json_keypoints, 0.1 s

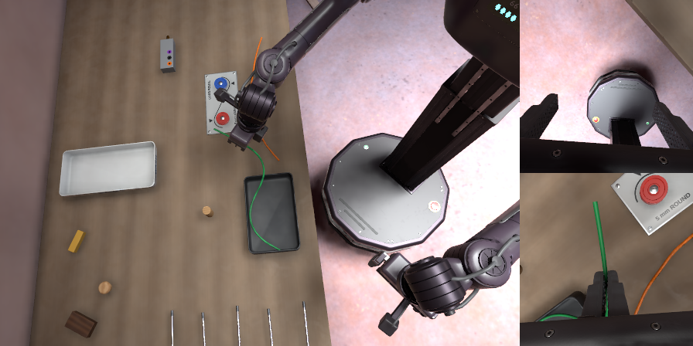R 417 -339 897, 22 -18 -96, -93 -33 -16, 3. L 415 154 972, 0 0 -100, 0 -100 0, 110. Base. Camera 574 11 1759, -15 -28 -95, -73 68 -9
{"right": {"points": [389.9, -317.9, 1012.0, 427.5, -335.6, 898.8, 406.0, -343.1, 895.2]}, "left": {"points": [415.6, 154.4, 1091.8, 415.4, 89.5, 971.8, 415.4, 219.5, 971.9]}, "base": [0.0, 0.0, 0.000]}

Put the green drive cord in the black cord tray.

{"right": {"points": [395.4, -310.0, 1005.4, 430.8, -326.1, 891.5, 413.3, -335.6, 889.1]}, "left": {"points": [415.6, 154.6, 1091.8, 415.6, 89.8, 971.7, 415.6, 219.8, 971.9]}}
